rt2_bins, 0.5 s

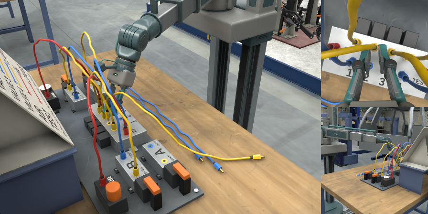R 771 366 98, 51 16 -85, 30 -95 0, 13. Camera 1053 1131 633, -43 -71 -55, -85 53 -3

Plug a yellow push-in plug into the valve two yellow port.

0 128 128 128 128 128 128 255
